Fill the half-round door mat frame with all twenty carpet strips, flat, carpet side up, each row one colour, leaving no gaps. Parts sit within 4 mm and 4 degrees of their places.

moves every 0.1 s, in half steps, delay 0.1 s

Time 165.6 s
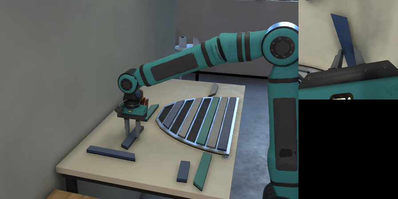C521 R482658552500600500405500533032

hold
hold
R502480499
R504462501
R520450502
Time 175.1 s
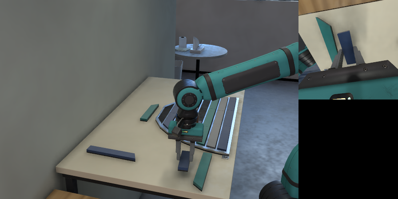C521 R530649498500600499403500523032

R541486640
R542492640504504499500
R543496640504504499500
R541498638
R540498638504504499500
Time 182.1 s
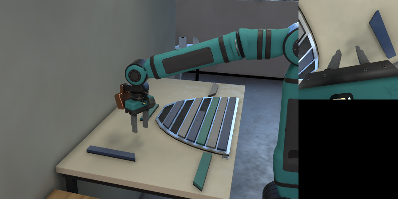C521 R484646537501600501436501423046

R398528417498452501500
R415534431498460501500
R438534449498470501500
R462526467499482503500
R481516484499490503500
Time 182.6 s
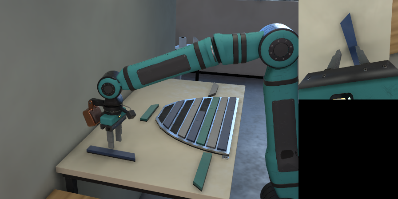C521 R464653520501600501463501407046

hold
hold
hold
hold
hold
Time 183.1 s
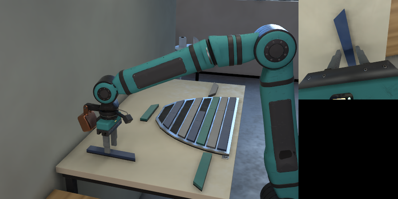C521 R463654519500600501466501406046

hold
hold
hold
hold
R503496503
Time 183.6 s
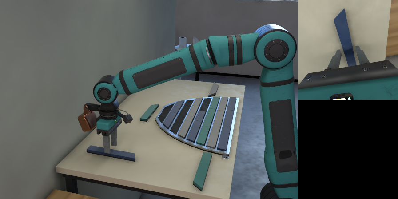C521 R463654519500600500466500406046

hold
hold
hold
R503502501
R503506501
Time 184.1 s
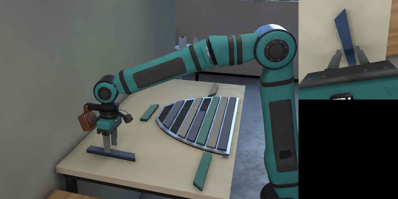C521 R463654519500600500466500406046

R503510501
R502512499
R502512499
R502510499
R503506501
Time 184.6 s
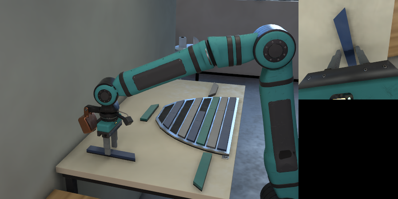C521 R463657519500600501466500406046

R503502501
R503500501
R503498501498500501460
R502498499498500501460
R502498499500500500462
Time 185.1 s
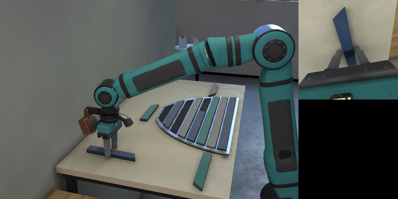C521 R463658520500600500466500406032

hold
hold
hold
R503480501
R505462502
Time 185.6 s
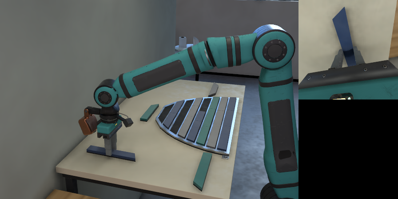C521 R463658519500600500466500406032

R516450515500494500500
R532452531500486500500
R558458562500474500500
R583466589500466500500
R602478606500458500500
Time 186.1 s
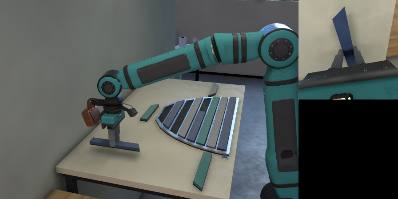C521 R469649526500600500476500403032

R611486613500454500500
R612492615500452500500
R611496616502454500500
R612498616502454498500
R612498615502452498500
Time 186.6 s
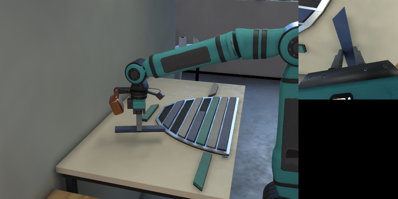C521 R493647552499600499511499401032

R611498615502452498500
R612498615502452498500
R611498615502454499500
R612498616501454498500
R612498615501452498500
